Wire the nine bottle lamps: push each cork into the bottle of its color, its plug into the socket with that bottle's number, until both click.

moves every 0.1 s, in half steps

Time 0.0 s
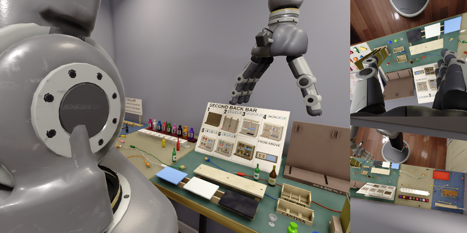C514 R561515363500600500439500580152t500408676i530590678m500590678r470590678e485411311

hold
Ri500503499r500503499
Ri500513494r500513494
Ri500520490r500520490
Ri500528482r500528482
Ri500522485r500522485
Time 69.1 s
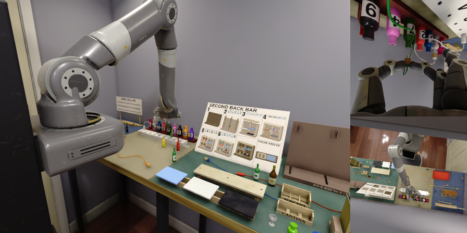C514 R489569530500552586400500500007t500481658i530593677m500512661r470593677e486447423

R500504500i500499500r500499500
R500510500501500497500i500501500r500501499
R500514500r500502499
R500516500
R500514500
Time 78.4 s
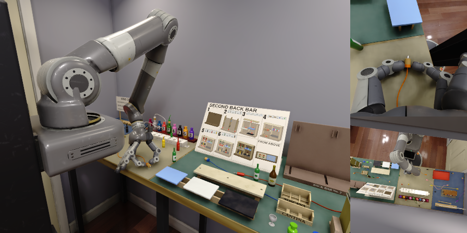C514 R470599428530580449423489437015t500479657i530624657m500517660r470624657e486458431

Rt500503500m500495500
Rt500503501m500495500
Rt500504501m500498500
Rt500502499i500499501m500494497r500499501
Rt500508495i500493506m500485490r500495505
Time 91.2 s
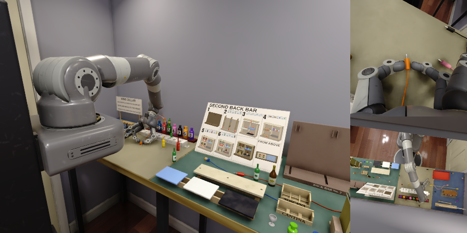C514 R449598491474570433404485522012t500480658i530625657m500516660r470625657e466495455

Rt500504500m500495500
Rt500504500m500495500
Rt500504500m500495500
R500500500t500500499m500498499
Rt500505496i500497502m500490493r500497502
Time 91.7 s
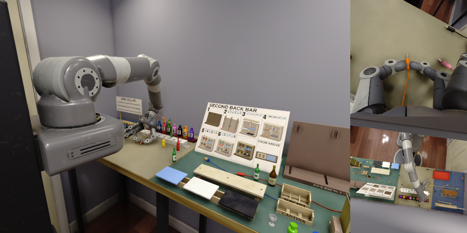C514 R450598491474570434404485522005t500483659i530625657m500512661r470625657e467495455

Rt500510493i500494505m500483488r500494506
Rt500513492i500493506m500480486r500493506
Ri500492506r500492506
Rt500514492i500492506m500479487r500492506
Ri500492506r500492506
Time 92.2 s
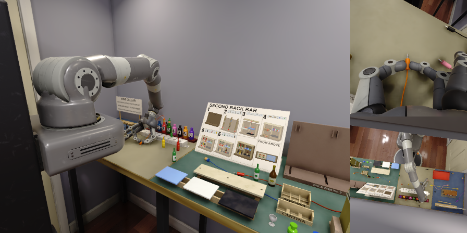C514 R449598491474570434404485522005t500483658i530616664m500511660r470616664e467495455

Ri500492505r500492505
R500488500t500514491i500492505r500492505
R500470500i500492505r500492505
R503458505507500496500i500492505r500492505
R504456512519500493500i500493504r500492505
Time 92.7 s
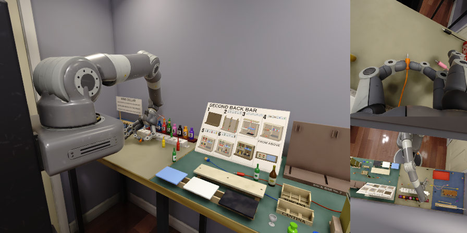C514 R450593492474572435404485522004t500483659i530603673m500511660r470606671e467489454

R504464516527498491500i500496502r500492505
R503478519533498490500
R502488521536498491500i500498500r500497501
R505490522536498491500
R505492522534498492500i500497501
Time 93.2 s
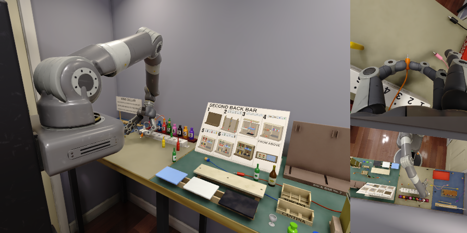C514 R451588497482588457402488516004t500483659i530598675m500511660r470598675e471468446

R505492522535498494500i500497501r500498501
R504492521537496493500e516446461
R505492520537496493500
R505492520535496494500
R505492522535496494500
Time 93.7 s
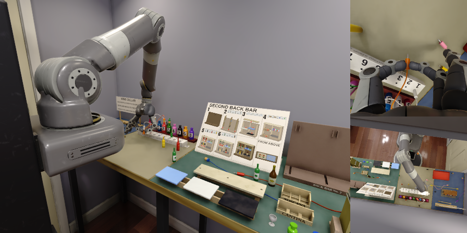C514 R452586504490599491401491509004t500483659i530595676m500511660r470596676e474454436

R505494522538496495500
R504492521538496495500
R505492520536496495500
R506494521536496495500
R506494521536494495500
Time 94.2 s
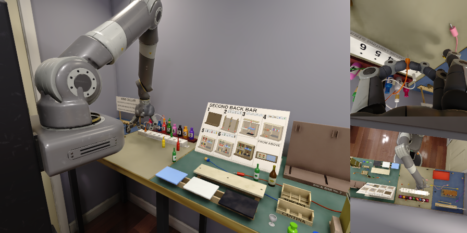C514 R453584511495598521400494504004t500483659i530594676m500511660r470595676e472444430

R504494521537494497500
R503496519535494498500
R500496518533494499500
R502494521532494497500e403490524
R504492525535496498500
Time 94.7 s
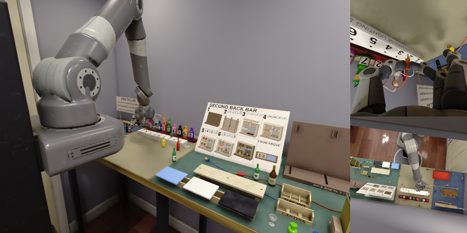C514 R454582517494584553400496496004t500483659i530594676m500511660r470595676e453438432

R508496529535496498500
R506504539532496497500
R504512543523496497500
R499516538
R498512528504500500500
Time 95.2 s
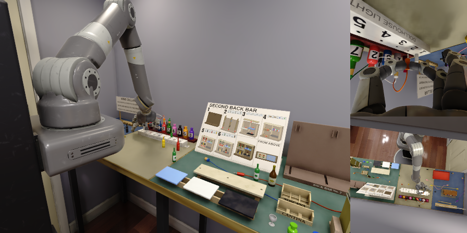C514 R455584528493570571400498492004t500483659i530594676m500511660r470595676e446445440

R497506513
hold
hold
hold
R499506498498500496500
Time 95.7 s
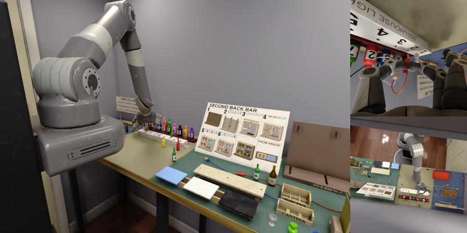C514 R455585529493569572400498492004t500483659i530594676m500511660r470595676e446446441

R499510498496500496500
R499508498
R502508499499500498500
R502510499
R500510500
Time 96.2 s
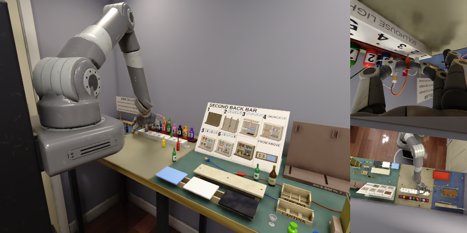C514 R454587529494571571400501492004t500483659i530594676m500511660r470595676e444448443

R500510500
R501510497
Rm500480488r500499500
hold
hold
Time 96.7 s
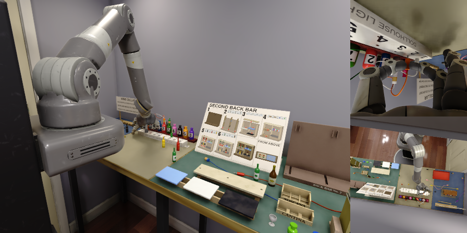C514 R454588529494570571400501492004t500483659i530594676m500511660r470594676e444449443

R499510498
R499512498
hold
R500504500
hold
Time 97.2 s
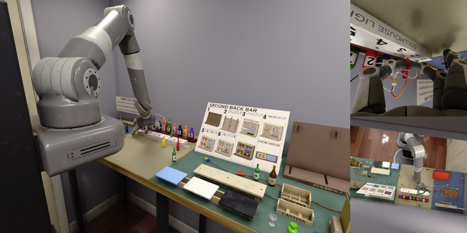C514 R454589529495571571400501492004t500483659i530594676m500511661r470594676e444450444

hold
Rt500507495m500489494
Rt500499500m500499500
Rt500498500m500501500
Rt500497500m500503500
Rt500496500m500505500
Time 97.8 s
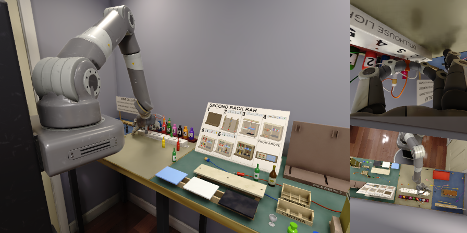C514 R454590529494571570400501492005t500482658i530594676m500511661r470594676e444450444

Rt500496500i500513494m500507500r500513494
Rt500498500i500517491r500517491
Ri500517490m500503499r500517490
Rt500501499i500516489r500514490
Ri500514490r500514490
